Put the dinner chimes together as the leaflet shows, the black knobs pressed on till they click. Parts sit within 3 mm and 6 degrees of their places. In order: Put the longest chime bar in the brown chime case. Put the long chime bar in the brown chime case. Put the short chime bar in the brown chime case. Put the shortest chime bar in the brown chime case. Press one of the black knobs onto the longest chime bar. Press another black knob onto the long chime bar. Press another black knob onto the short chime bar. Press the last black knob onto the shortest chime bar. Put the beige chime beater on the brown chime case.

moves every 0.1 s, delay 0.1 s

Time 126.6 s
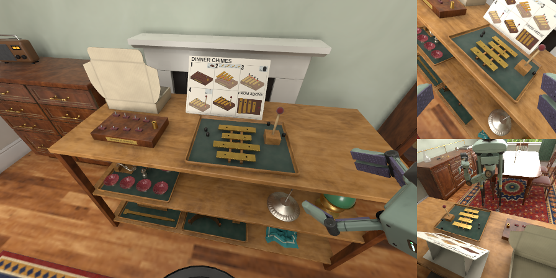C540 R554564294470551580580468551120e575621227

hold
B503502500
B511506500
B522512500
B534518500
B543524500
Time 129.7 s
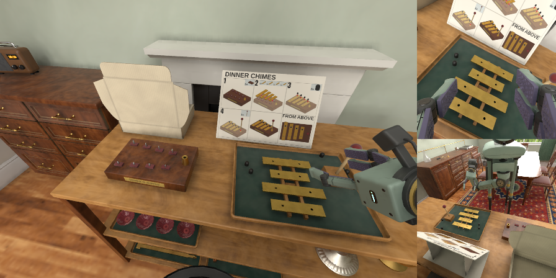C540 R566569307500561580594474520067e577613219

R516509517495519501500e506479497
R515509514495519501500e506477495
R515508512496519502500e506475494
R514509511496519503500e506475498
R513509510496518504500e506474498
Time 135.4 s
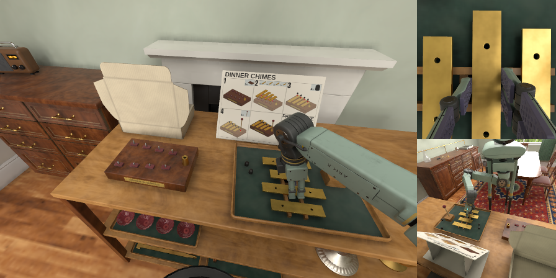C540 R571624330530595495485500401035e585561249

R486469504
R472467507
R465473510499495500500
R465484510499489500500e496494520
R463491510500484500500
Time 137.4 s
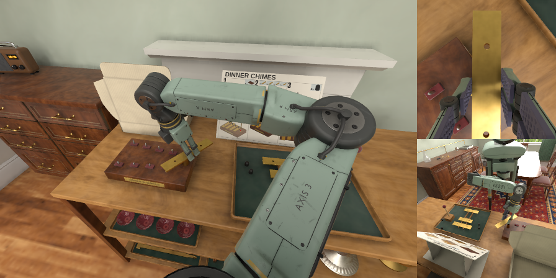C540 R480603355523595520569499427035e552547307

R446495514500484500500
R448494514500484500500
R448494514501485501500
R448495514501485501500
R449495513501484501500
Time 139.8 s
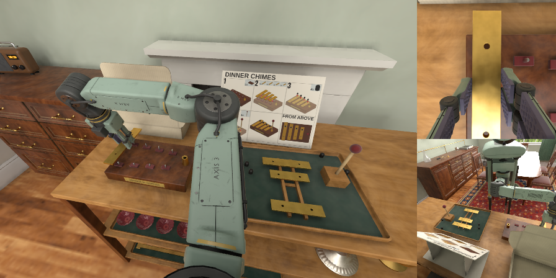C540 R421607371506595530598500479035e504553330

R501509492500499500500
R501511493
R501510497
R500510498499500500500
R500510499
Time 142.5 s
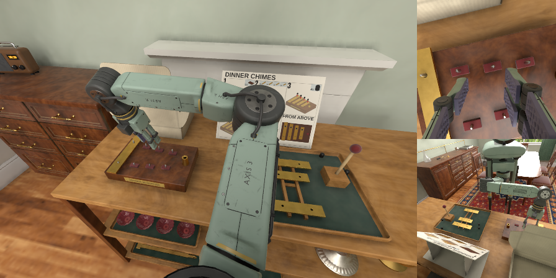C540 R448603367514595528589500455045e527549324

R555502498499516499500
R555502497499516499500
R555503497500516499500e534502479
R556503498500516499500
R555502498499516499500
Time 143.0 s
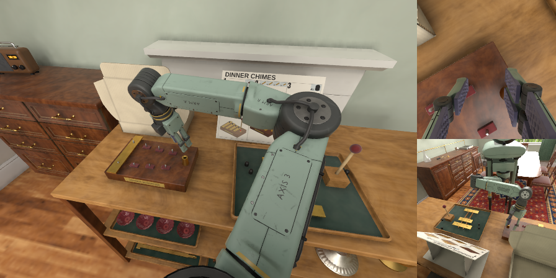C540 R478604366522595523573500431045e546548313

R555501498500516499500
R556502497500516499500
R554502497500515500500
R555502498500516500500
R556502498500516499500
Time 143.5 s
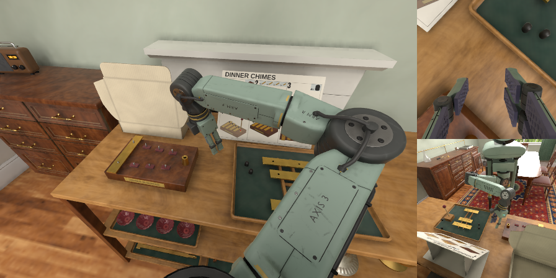C540 R506605364528595516551500414045e561549300

R556502498500516499500e519504476
R555502497500516499500e518506477
R555502497500516499500
R554502498500515499500
R554502498500515499500
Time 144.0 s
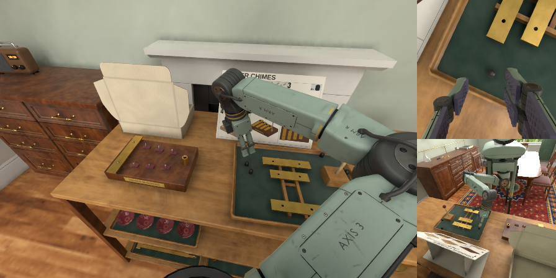C540 R535606363532595507524500403045e571551287

R551502498500516499500
R547503497500517499500
R538503498500518499500
R530504498500517499500
R532509499500511499500
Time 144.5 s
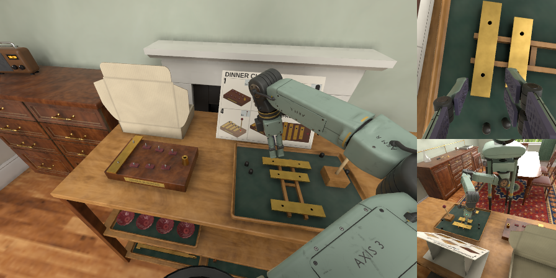C540 R561607361533594497494499400045e575552279

R538515499
R530519499
R517519499
R506512500
R501506500
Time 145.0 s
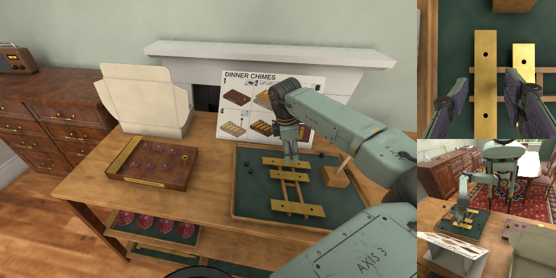C540 R575615360533594494484499401045e578556277

R499501500501500500500
hold
hold
R501509501
R502518501
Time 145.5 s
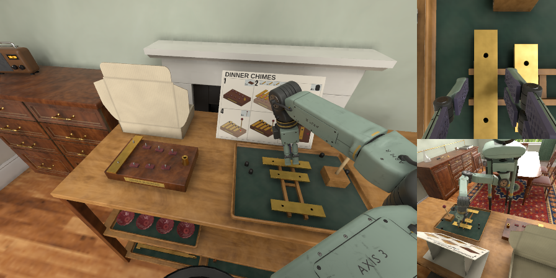C540 R576616360533594494484500401045e578557276

R502520500
R500515500
R500508500
hold
hold
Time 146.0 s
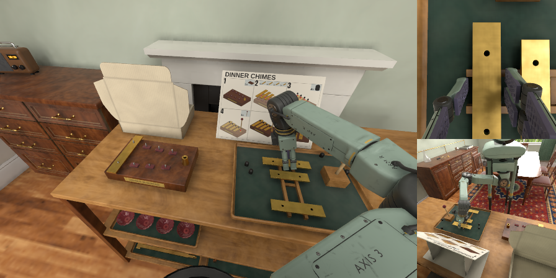C540 R576624361533594494484500401045e579560277

R500500500500500500478
hold
hold
hold
hold
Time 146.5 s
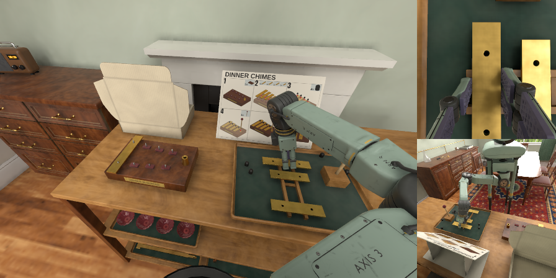C540 R576624361533594494484500401035e579560277

hold
hold
hold
R500489500
R497478500
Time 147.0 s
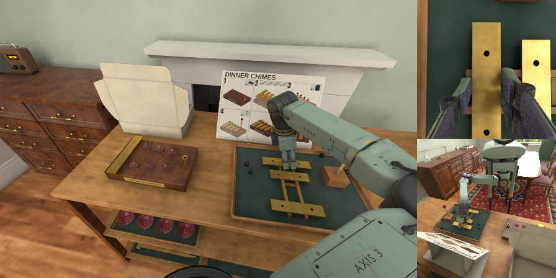C540 R576624361533594494484500401035e579560277

R485468500
R471467500501499500500
R465474501500494500500
R466485501500489500500e496495505
R466492501500484500500
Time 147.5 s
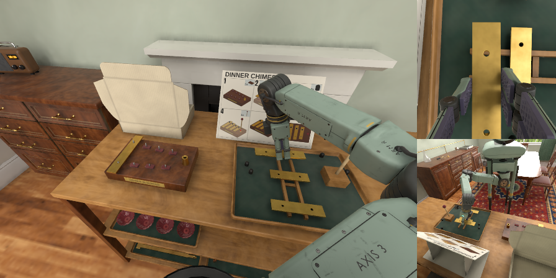C540 R565610361533594497489500401035e577553278

R462494501500482500500
R455493502499482500500
R449494502499483501500
R446495502500483501500
R445495501500483500500
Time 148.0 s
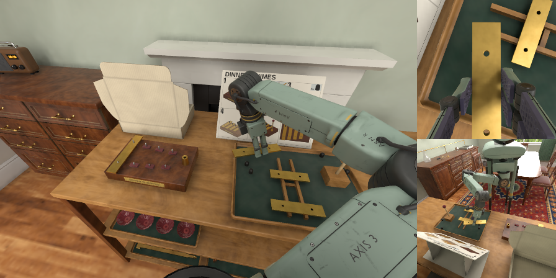C540 R542607362533594507521500402035e574551282

R444495501500482500500
R445495502500483501500
R445495502500483501500
R446495502500483500500
R445494502500483500500e480500526
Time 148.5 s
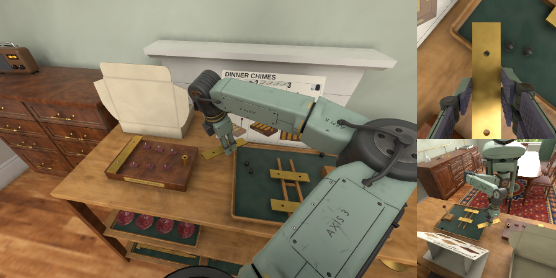C540 R513605363529594517550500413035e566549293

R445494501500483501500
R445495501500483501500
R444495501500483500500
R445495502500483500500
R444495502500482500500
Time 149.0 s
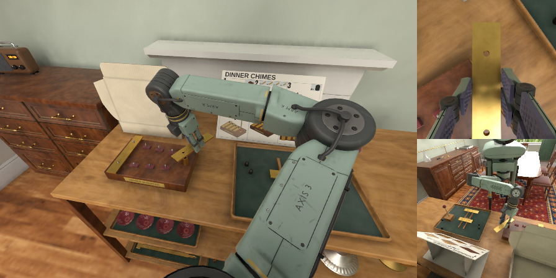C540 R484603364523594525574500433035e553548307

R445495501500483501500
R445494501501483501500
R449495501501482500500
R454496501500481500500
R463497501500481501500
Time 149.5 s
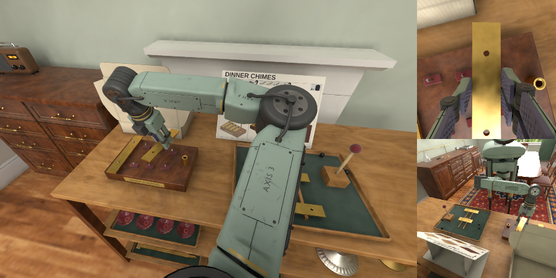C540 R456601365514594531592499460035e536547319

R471499501500483501500
R468504501501489501500
R463510501500495500500e470509514
R469515500
R482516500
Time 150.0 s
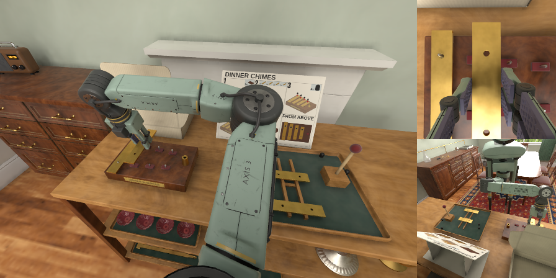C540 R438603366507594532598500480035e524549325

R493511500501500501500
hold
R501500500
hold
hold
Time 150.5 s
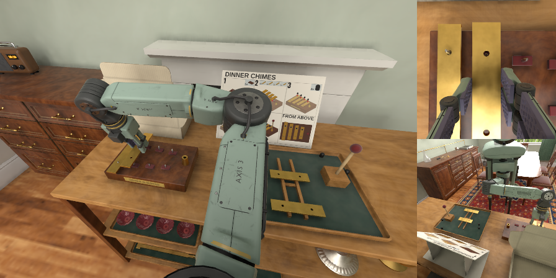C540 R435607366507594533598500480035e520552327

hold
R500505500
R500511501499500499500
R500514500
R500512500500500500500
R500511500
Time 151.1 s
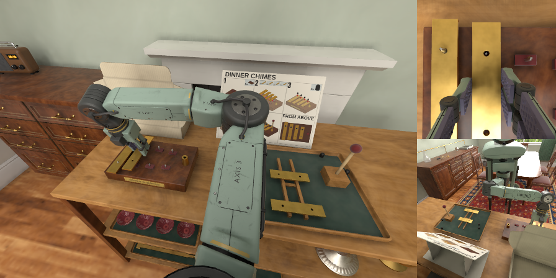C540 R435612366508594532598499480035e519553328

R500509500
R500506499
hold
hold
hold
R500499500
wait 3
R500500500500500500510
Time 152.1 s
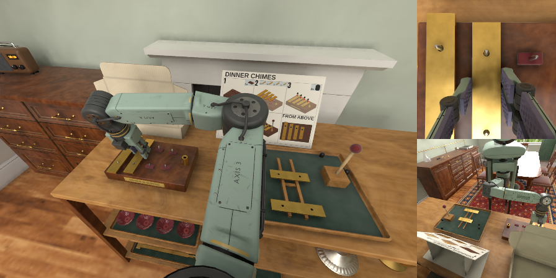C540 R435615366507594532598500480035e519555328

hold
hold
hold
R500496500
R500487500
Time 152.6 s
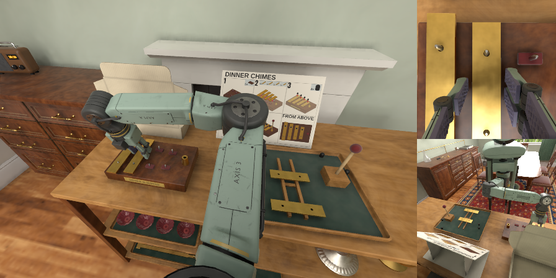C540 R435615366507594532598500480045e519555328

R506477498
R519471493
R529473489500502500500
R533482488500508500500
R533492487499514500500
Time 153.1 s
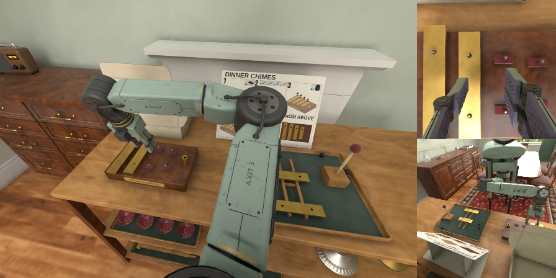C540 R443603363508594533597500477045e525550325

R534498487499517500500
R540500485499518500500
R547501483500518500500
R551502481499518500500
R552502481499518500500e537500475
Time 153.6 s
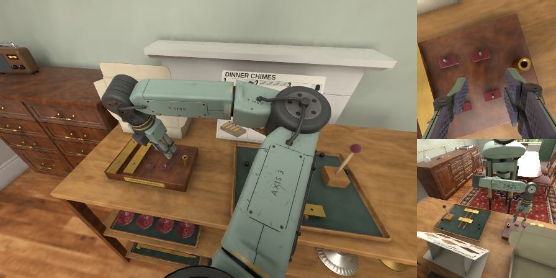C540 R464602355516594529586501450045e540546316

R554503481499518499500e537501472
R553503480499517499500e536501469
R553503480499518500500e536502466
R552502480499518500500e535502463
R553503480499518500500e533503460
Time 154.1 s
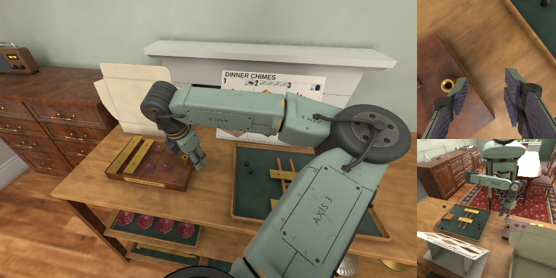C540 R491604345524595522566501425045e559547301

R554503480500517499500e531505458
R553502480500517499500e527504457
R552502481499517500500
R553502480499518500500
R552502481499517500500
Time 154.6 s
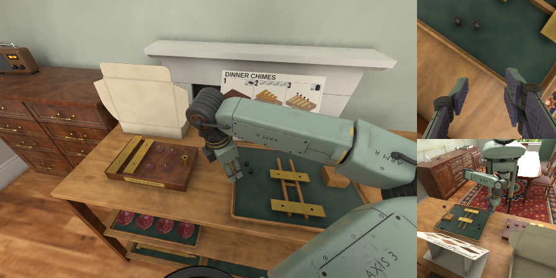C540 R519605334529595513540501408045e575549278

R553502480499517500500
R551502480500517500500
R551503480500518499500e507500455
R548503482499518499500e500488459
R541503485499519500500e498487467
